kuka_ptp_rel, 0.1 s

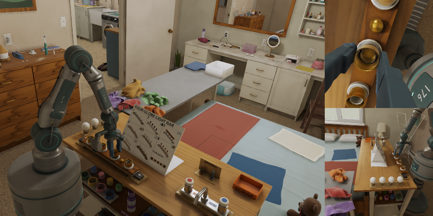R joints 17 21 142 -13 16 -94, 350 -115 885, 0 -7 -100, -100 0 0, 41. Torso joints 187. Base. Camera -485 -1060 1863, 72 52 -46, 62 -78 7

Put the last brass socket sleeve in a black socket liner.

PTP_REL {A1 -0.10, A2 0.59, A3 0.02, A4 -0.56, A5 -0.58, A6 0.69}
GRIP(33.8)
